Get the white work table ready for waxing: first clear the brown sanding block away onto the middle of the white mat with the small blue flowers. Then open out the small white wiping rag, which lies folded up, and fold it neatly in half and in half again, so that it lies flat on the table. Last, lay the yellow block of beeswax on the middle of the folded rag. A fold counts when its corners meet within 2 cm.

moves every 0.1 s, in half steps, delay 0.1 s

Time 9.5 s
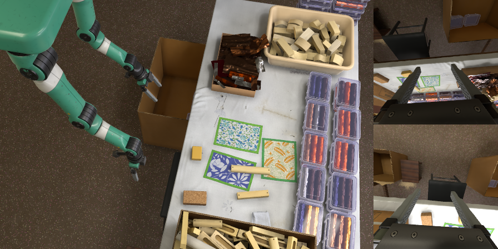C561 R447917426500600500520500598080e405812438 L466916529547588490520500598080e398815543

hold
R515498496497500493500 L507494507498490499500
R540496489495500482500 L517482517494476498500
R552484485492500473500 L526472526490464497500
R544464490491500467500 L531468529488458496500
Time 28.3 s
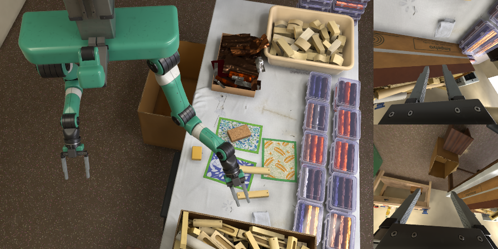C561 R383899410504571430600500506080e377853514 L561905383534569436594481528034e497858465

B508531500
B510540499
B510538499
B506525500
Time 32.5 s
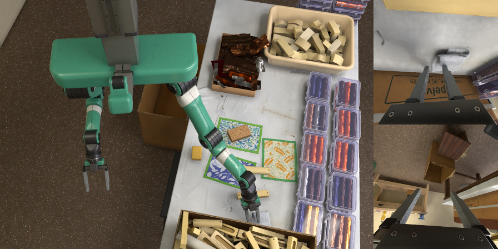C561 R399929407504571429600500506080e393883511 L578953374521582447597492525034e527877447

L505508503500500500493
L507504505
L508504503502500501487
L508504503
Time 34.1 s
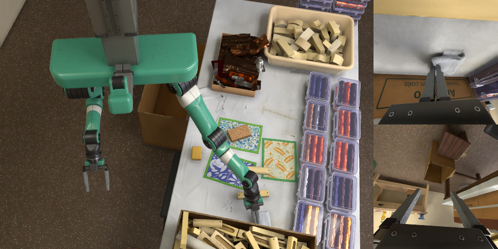C561 R400929407504571429600500506080e393883511 L581954375521582447597492525003e530875446

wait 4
L498474503498500496500
L497442505495500494500
L490416507488498489500
L480410508480498483500
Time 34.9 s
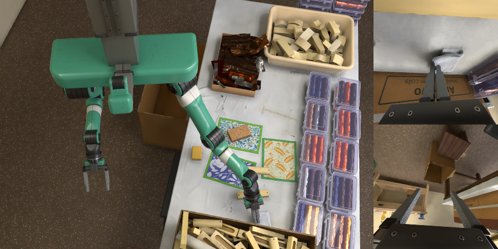C561 R399929407504571430600500506080e393883511 L581948375523581446596490525003e525881451

L463418511473492483500
L445436512469482492500
L426454514469472505500
L416466514471468514500
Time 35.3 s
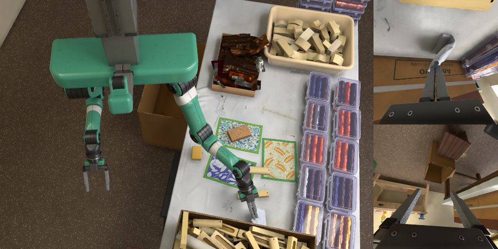C561 R399929407504571430600500506080e393883511 L574935377532570436593487533003e511889463

L410470513471468516500
L409474514472468519500
L409474514473468520500
L409476514472468522500
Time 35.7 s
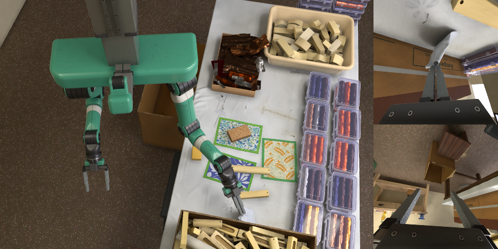C561 R399929407504571430600500506080e393883511 L559929380539562432585504552003e499892473

L412476514472470522500
L415478513472470522500
L418478513472472522500
L421478511469472522500
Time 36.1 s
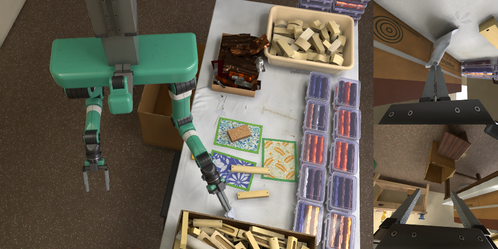C561 R399929407504571430600500506080e393883511 L543925382544556430572523565003e494893483

L426480511467474523500
L430480512467476523500
L434482510467478526500
L437484509469480527500
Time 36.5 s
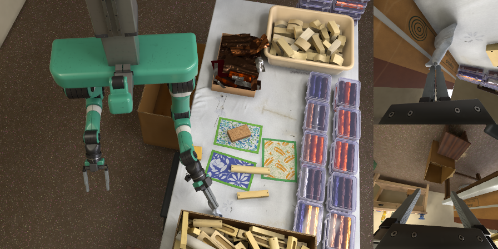C561 R399929407504571430600500506080e393883511 L530921385549549428557545569003e495892490

L441486510468482529500
L445490512468482529500
L447502524472488529500
L442526544480496528500
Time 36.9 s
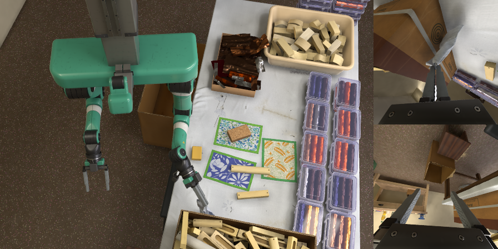C561 R399929407504571430600500506080e393883511 L519919387549543424540566563003e498892494

L451546563495504521500
L474562572516510512500
L500568573532512503500
L514574574540514502500
